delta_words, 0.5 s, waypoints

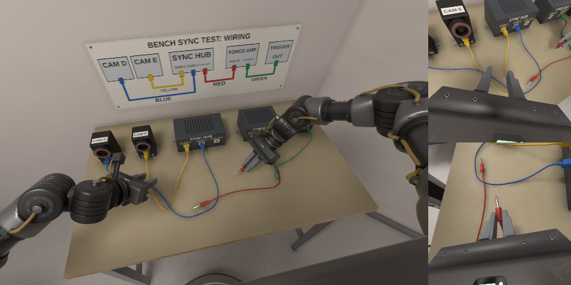R 121 660 418, -59 76 -29, -44 0 90, 12. L -207 578 320, 28 71 65, 92 0 -40, 32. Base. Camera 726, 0 78 63, 100 0 0

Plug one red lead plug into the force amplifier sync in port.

R right 20 down 1 away 30 cw 35 close 12 L right 0
